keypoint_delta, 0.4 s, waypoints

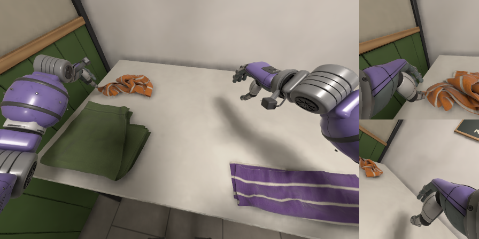R 203 302 370, -11 91 41, -23 -42 88, 50, tips 15 15 124, 21 79 125, 4 79 125, -13 79 122. L -390 392 523, 17 93 33, 62 16 -77, 23, tips 12 -27 125, 25 -66 125, 3 -65 125, -12 -65 121. Base. Head 0 52. Camera 1279, 0 79 62, 100 0 0

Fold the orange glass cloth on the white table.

R500500500t500500500i500500500m500500500r500499500 L491507504505501482524496502t501501499i498499500m501497500r500497500 B500500500 E500501
